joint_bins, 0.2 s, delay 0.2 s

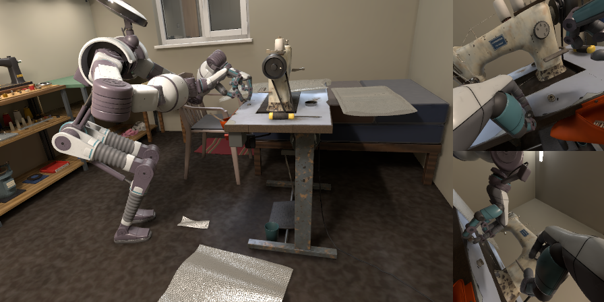R joints 99 77 -78 142 -26 -54 76, 700 -233 867, 86 -7 -51, 48 43 76, 13, tips 24 35 134, 26 82 135, 9 55 93. L joints 88 23 -48 118 29 -89 48, 743 -64 781, 12 -17 -98, -95 28 -17, 7, tips 23 -39 153, 24 -76 155, 9 -56 79. Torso joints 215. Base. Camera 522 -1602 1132, 6 92 -39, 99 -10 -8

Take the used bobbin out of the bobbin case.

128 128 128 128 128 128 128 27 128 128 128 128 128 128 128 128 128 128 128 128 128 128 128 128 0 128 128 128 128 128 128 128 128 128 128 128 128 128
